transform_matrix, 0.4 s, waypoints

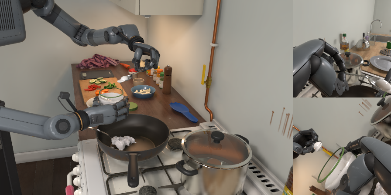R 562 114 229, -30 95 0, 95 30 0, 87, tips 14 -14 121, 28 91 125, 6 89 126, -17 92 121. L 628 221 318, 29 -62 -73, -95 -8 -31, 0, tips 17 -34 107, 24 -51 109, 6 -44 69, -13 -41 60. Camera 1084 -603 627, -44 80 -40, 87 49 3
right matrix: 0.004 0.955 -0.297 0.562 -0.004 0.297 0.955 0.114 1.000 -0.002 0.004 0.229; gripper: 0.087; thumb: 0.014 -0.014 0.121; index: 0.028 0.091 0.125; middle: 0.006 0.089 0.126; ring: -0.017 0.092 0.121
left matrix: -0.131 -0.947 0.294 0.628 -0.783 -0.083 -0.617 0.221 0.609 -0.310 -0.730 0.318; gripper: 0.000; thumb: 0.017 -0.034 0.107; index: 0.024 -0.051 0.109; middle: 0.006 -0.044 0.069; ring: -0.013 -0.041 0.060

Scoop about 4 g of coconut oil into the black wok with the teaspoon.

right matrix: 0.002 0.953 -0.301 0.509 -0.008 0.301 0.953 0.042 1.000 0.000 0.009 0.249; gripper: 0.072; thumb: 0.017 0.022 0.127; index: 0.026 0.069 0.124; middle: 0.006 0.068 0.122; ring: -0.017 0.088 0.121
left matrix: -0.030 -0.950 0.312 0.662 -0.886 -0.119 -0.447 0.217 0.462 -0.290 -0.838 0.290; thumb: 0.018 -0.035 0.107; index: 0.024 -0.047 0.106; middle: 0.006 -0.044 0.068; ring: -0.013 -0.041 0.061
